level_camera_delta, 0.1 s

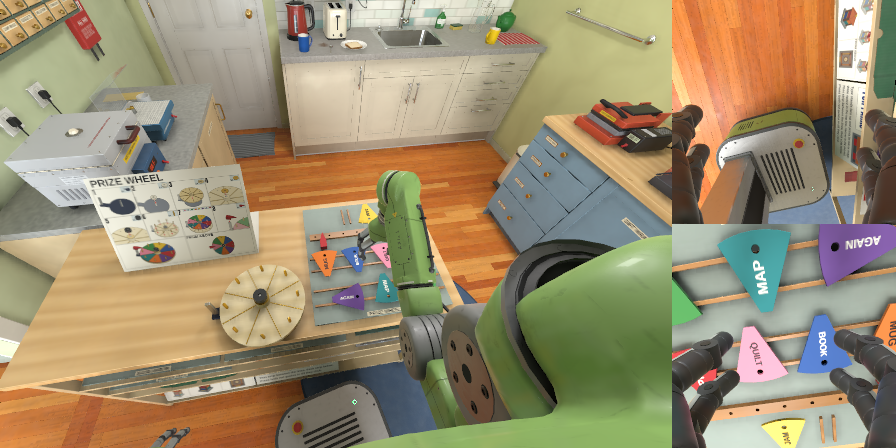R 141 642 405, -1 100 0, -100 -1 -2, 81, tips 19 -49 147, 18 49 147, -18 48 147, -18 -48 147. L -414 926 -85, 0 100 0, -4 0 100, 126, tips 18 74 147, 18 -74 147, -18 -74 147, -18 74 147. Base. Head -20 52. Camera 1611, 2 79 62, 100 -2 0

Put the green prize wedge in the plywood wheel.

R556499506500492499500t500500500i500500500m500500500r500500500 L500500500500500500500 B500500500
